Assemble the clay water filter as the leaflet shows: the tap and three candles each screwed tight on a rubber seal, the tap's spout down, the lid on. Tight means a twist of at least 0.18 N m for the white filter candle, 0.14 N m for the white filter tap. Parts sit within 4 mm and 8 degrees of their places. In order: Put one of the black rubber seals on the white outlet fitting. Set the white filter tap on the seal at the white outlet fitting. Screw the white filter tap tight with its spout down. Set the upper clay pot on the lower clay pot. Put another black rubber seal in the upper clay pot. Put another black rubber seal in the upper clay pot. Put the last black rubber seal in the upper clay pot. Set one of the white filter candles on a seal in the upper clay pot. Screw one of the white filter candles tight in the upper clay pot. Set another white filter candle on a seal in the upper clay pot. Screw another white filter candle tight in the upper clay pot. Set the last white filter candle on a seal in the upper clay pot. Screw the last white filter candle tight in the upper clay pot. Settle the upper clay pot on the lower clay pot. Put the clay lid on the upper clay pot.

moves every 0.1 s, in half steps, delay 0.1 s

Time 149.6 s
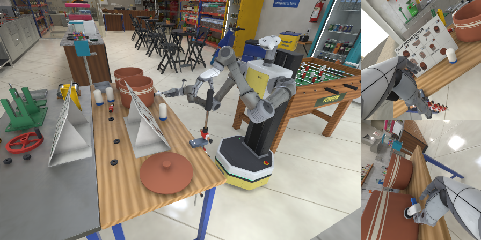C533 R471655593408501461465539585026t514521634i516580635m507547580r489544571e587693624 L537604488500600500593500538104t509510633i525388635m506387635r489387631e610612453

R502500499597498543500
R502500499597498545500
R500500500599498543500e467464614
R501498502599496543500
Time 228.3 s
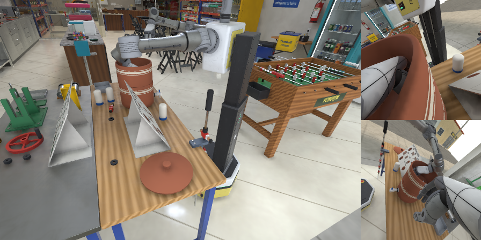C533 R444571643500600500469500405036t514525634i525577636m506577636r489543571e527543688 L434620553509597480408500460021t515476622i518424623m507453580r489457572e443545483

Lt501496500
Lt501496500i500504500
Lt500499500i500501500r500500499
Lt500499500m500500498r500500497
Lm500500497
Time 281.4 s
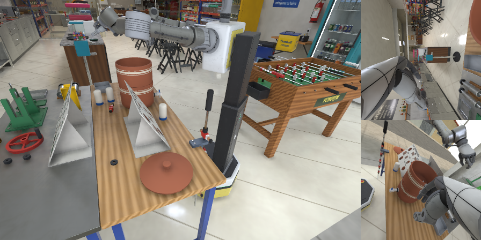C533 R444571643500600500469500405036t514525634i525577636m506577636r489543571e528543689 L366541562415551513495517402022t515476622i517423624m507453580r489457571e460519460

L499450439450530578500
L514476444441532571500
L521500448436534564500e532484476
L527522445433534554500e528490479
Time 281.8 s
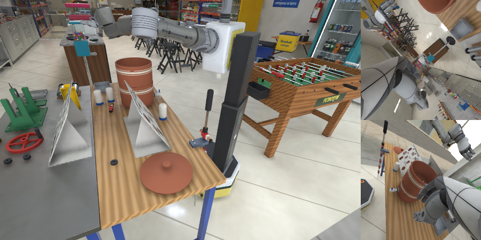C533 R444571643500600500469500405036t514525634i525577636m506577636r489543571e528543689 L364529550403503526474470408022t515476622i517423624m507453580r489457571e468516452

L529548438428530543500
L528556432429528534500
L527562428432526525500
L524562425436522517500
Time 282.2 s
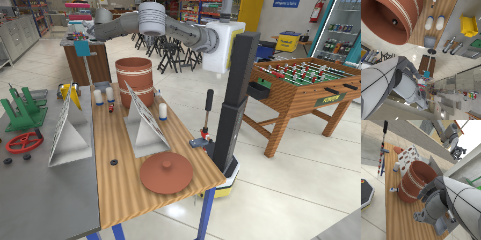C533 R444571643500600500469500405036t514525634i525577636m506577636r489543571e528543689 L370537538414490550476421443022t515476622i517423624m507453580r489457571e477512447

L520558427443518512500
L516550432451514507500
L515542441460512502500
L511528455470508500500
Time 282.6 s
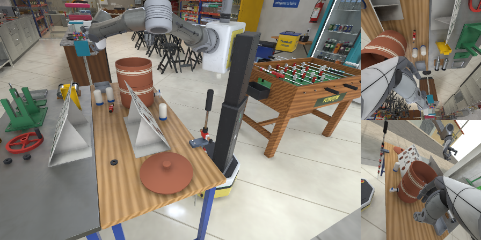C533 R444571643500600500469500405036t514525634i525577636m506577636r489543571e528543689 L374550523423506563480403484022t515476622i517423624m507453580r489457571e482509445

L509516471481504501500
L506506487
hold
hold
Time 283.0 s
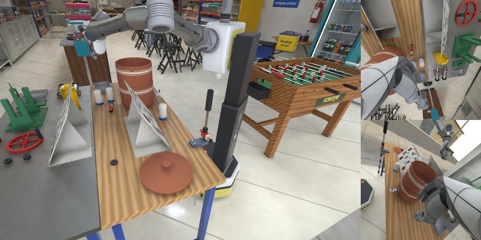C533 R444571643500600500469500405036t514525634i525577636m506577636r489543571e528543689 L376555516425515565480402499022t515476622i517423624m507453580r489457571e484508444

L507500491497500497500t500501500i500499500
L515506477492500495500t499504500i499496500
L525514457486500492500
L532522437481502488500
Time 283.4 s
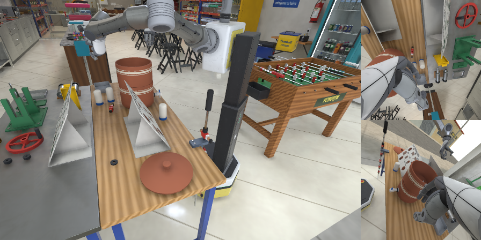C533 R444571643500600500469500405036t514525634i525577636m506577636r489543571e528543689 L377556514426518564478402502023t515477622i517422624m507453580r489457571e485507444

L541528419474502482500
L545534407471502479500
L545536403470502477500
L545538403468502477500
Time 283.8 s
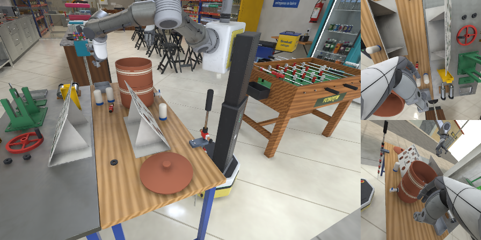C533 R444571643500600500469500405036t514525634i525577636m506577636r489543571e528543689 L385564497430538560467408519027t515480622i516419624m507453580r489457571e491503442

L545538403468502477500
L547536402468502476500
L547538402468502476500
L545538403466502478500
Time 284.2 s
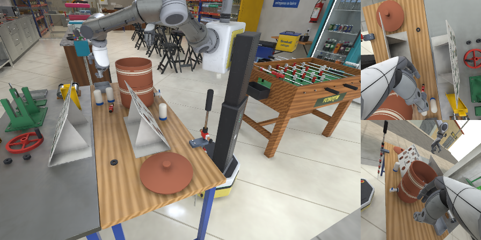C533 R444571643500600500469500405036t514525634i525577636m506577636r489543571e528543689 L395573475439562550453421540027t515480622i516419624m507453580r489457571e495500442

L545538403466502478500
L546540404468502476500
L546540404468502476500
L546542404468502477500
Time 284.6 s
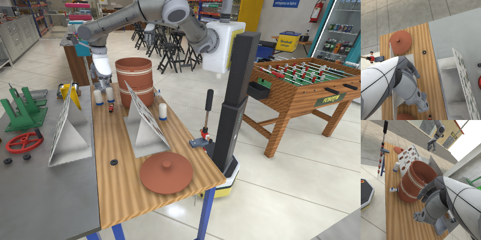C533 R444571643500600500469500405036t514525634i525577636m506577636r489543571e528543689 L405583453452581534442442557027t515480622i516419624m507453580r489457571e495498443

L545542403466502478500
L546542404466502478500
L546542404466502478500
L544544410468500477500
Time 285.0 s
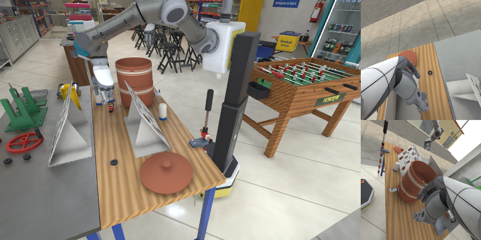C533 R444571643500600500469500405036t514525634i525577636m506577636r489543571e528543689 L414593431467593515436466569027t515480622i516419624m507453580r489457571e493499444

L538550422474500482500
L529558438478502487500
L520566463484502491500
L513574483492500495500
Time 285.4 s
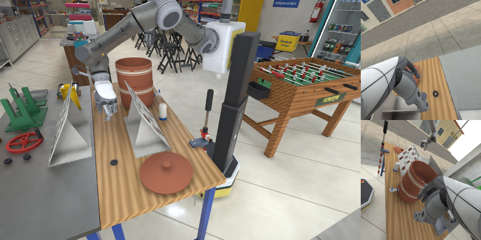C533 R444571643500600500469500405036t514525634i525577636m506577636r489543571e528543689 L422604413480598497434489574027t515480622i516419624m507453580r489457571e487504444

L506580493
L504580499
L504580501
L503580501
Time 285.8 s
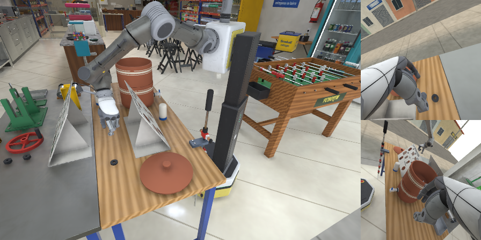C533 R444571643500600500469500405036t514525634i525577636m506577636r489543571e528543689 L424621410483598494434493575027t515480622i516419624m507453580r489457571e481514444

L503580503
L503578503
L504570501
L504560501e478548510
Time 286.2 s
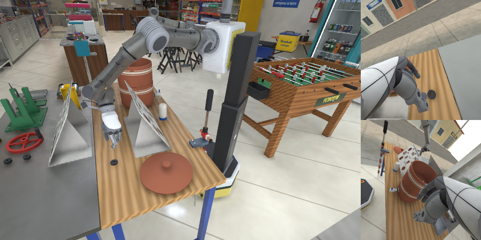C533 R444571643500600500469500405036t514525634i525577636m506577636r489543571e528543689 L424639411483598494434493575027t515480622i516419624m507453580r489457571e475527444

L503542501
L501526502
L504512501
L504502501
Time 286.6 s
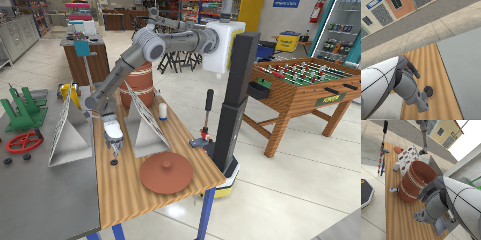C533 R444571643500600500469500405036t514525634i525577636m506577636r489543571e528543689 L424650411483598494434493575027t515480622i516419624m507453580r489457571e472535445

hold
L503498501
hold
hold
L503510501
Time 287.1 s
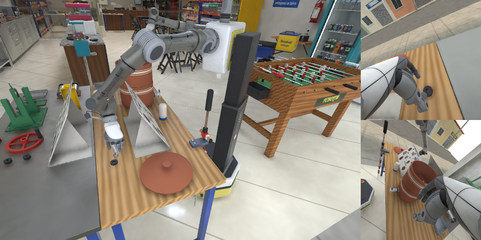C533 R444571643500600500469500405036t514525634i525577636m506577636r489543571e528543689 L424651411483598493434493575027t515480622i516419624m507453580r489457571e472535445

L503526501
L504542499
L504550499
L503544501
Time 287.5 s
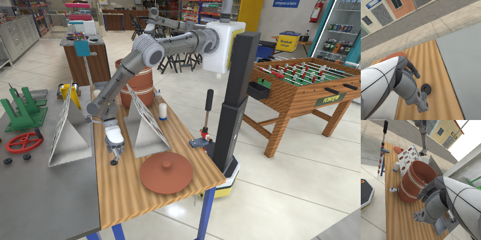C533 R444571643500600500469500405036t514525634i525577636m506577636r489543571e528543689 L424658410483598494434493575027t515480622i516419624m507453580r489457571e470540446

L503530501
L504520501499500503500
L504516501
L503510501
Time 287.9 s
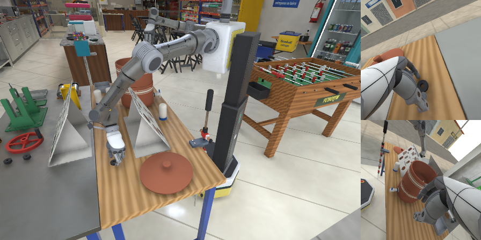C533 R444571643500600500469500405036t514525634i525577636m506577636r489543571e528543689 L424665410482598493434493575027t515480622i516419624m507453580r489457571e469547447

L503506501
L502502499
Li500499500
hold
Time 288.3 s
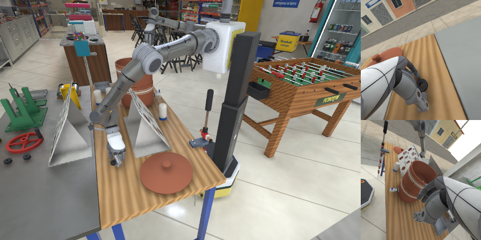C533 R445571643500600500469500405036t514525634i525577636m506577636r489543571e528543689 L424667410482598493434493575027t515480622i517419623m507453580r489457571e469549448

hold
Lt500496500i500503500
Lt501495500i501504501
hold
Lt501496500i501504501
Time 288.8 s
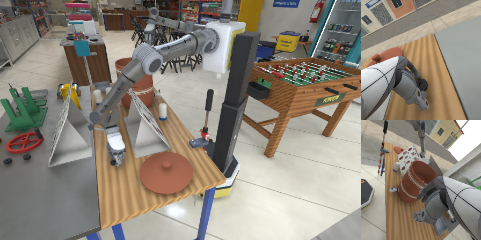C533 R444571643500600500470500405036t514525634i525577636m506577636r489543571e528543688 L424667410482598493434493575022t515476622i517422623m507453580r489457571e469549448

Lt500496500i500505500
Lt501496500i500505500
Lt501496500i500505500
Lt501496500i501504500
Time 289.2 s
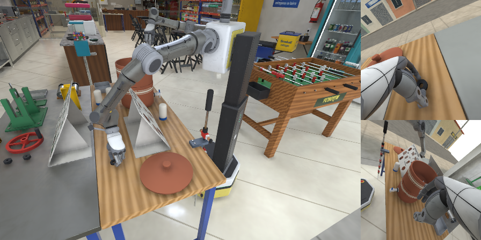C533 R444571643500600500469500405036t514525634i525577636m506577636r489543571e528543689 L424667410482598493434493575015t516472622i517427623m507453580r489457571e469549448

Lt500499500i500501500
Lt500498499i500501499m500500498r500500498
Lm500500497r500500497
Li500503499m500500497r500500497
Lt500498500m500500497r500499497
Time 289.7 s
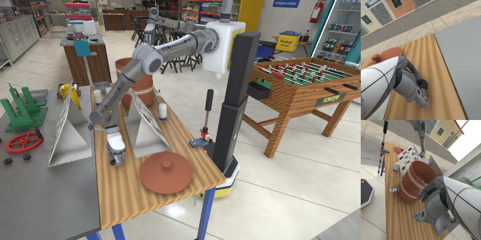C533 R444571643500600500469500405036t514525634i525577636m506577636r489543571e528543689 L424667410482598493434493575015t516471622i518427623m507453578r489457570e469549448

hold
hold
hold
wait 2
L503496501
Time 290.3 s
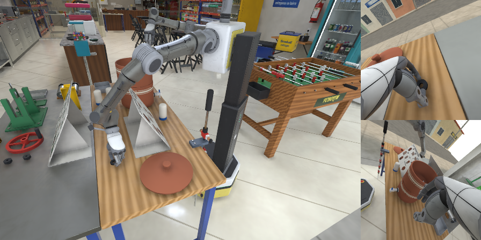C533 R444571643500600500469500405036t514525634i525577636m506577636r489543571e528543689 L424667410482598493434493575015t516471622i518427623m507453575r489456567e469549448

hold
hold
L503496501
hold
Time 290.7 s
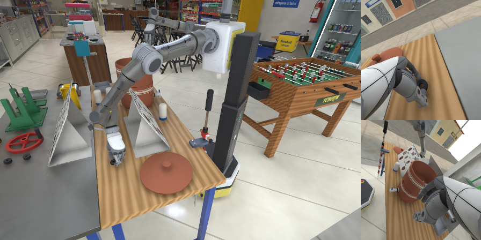C533 R444571643500600500469500405036t514525634i525577636m506577636r489543571e528543689 L424667410482598493434493575015t516471622i518428623m507453575r489456567e469549448

hold
L503496501
hold
L504494499
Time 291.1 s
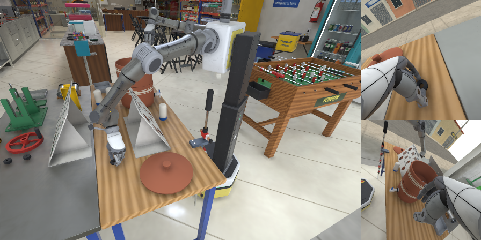C533 R444571643500600500469500405036t514525634i525577636m506577636r489543571e528543689 L424666411482598493434493575015t516472622i518428623m507453575r489456567e469549448

hold
L503494501
L503494501
L503492501
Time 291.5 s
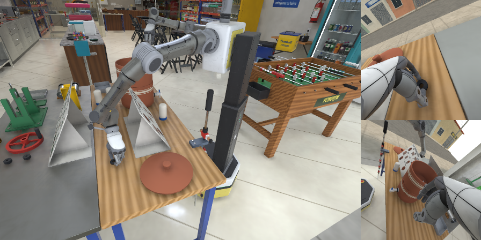C533 R444571643500600500469500405036t514525634i525577636m506577636r489543571e528543689 L424666410482598493434493575015t516472622i518428623m507453575r489456567e469548448

L503488501
L503484501
L503480501
L503480501
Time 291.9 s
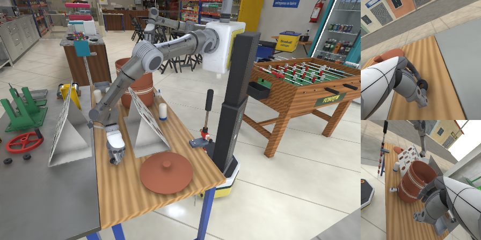C533 R444571643500600500469500405036t514525634i525577636m506577636r489543571e528543689 L424663410482598493434493575015t516472622i518428623m507453575r489456567e469546447

L503484501
L503488501
hold
hold
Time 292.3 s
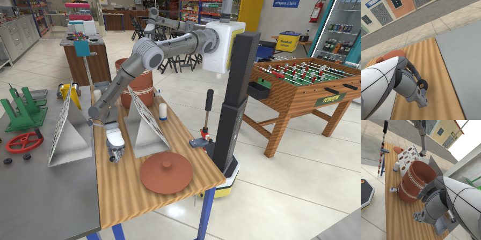C533 R444571643500600500469500405036t514525634i525577636m506577636r489543571e528543689 L424661410482598493434493575015t516472622i518428623m507453575r489456567e470544447

hold
L503488501
L503476501
L502458499
L503442501
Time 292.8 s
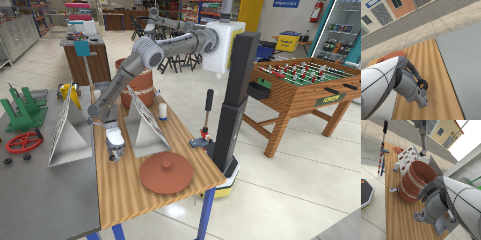C533 R444571643500600500470500405036t514525634i525577636m506577636r489543571e528543689 L424658410482598493434493575015t516472622i518428623m507453575r489456567e470541446

L504426501
L504418501
L504414499
L502414499
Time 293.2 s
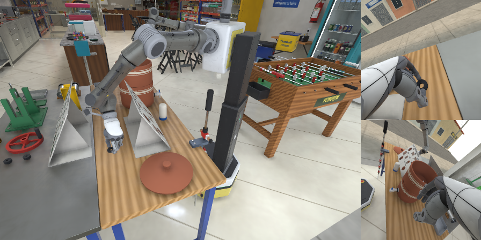C533 R444571643500600500470500405036t514525634i525577636m506577636r489543571e528543689 L424644410482598493434493575015t516472622i518428623m507453575r489456567e474529444

L503414501
L503414501
L502414499
L503414501
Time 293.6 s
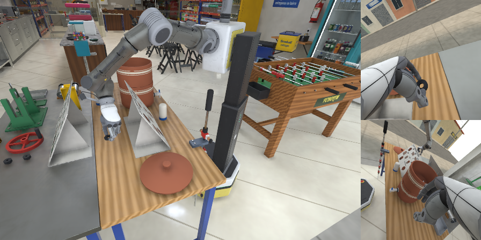C533 R444571643500600500470500405036t514525634i525577636m506577636r489543571e528543689 L424625411482598493434493575015t516472622i518428623m507453575r489456567e480516444

L502416506
L502420510500502500500
L500426530499508498500
L498432552499514498500
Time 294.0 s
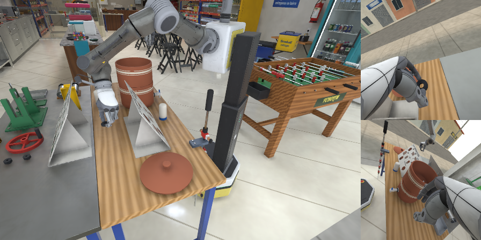C533 R444571643500600500470500405036t514525634i525577636m506577636r489543571e528543689 L424607412482598493434493575015t516472622i518428623m507453575r489456567e486506444

L496440576500518500500e521478499
L495448596500522500500e516486498
L492458607500526500500e506494500
L492464612499528498500
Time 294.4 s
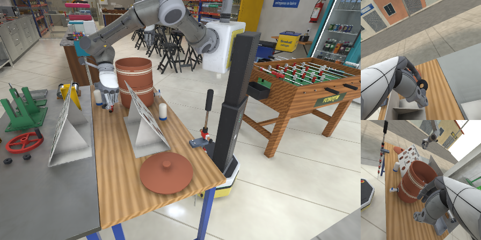C533 R444571643500600500469500405036t514525634i525577636m506577636r489543571e528543689 L422594427481598495445494583015t516472622i518428623m507453575r489456567e492499444

L491470616499530498500
L492476618500530500500
L493480620500530500500
L493480620498530501500
